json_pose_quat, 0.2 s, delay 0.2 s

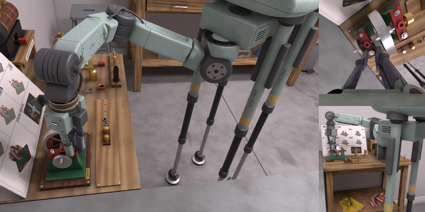R 775 -26 116, 0 0 -100, -89 -45 0, 18. Base. Camera 955 425 666, -56 -51 -65, -73 68 9
{"arm": {"position": [0.775, -0.026, 0.116], "rotation": [0.003, 0.852, -0.523, -0.001], "gripper": 0.018}, "base": [0.000, 0.000, 0.000]}

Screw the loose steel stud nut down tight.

{"arm": {"position": [0.773, -0.028, 0.117], "rotation": [0.002, 0.971, -0.241, 0.001]}}
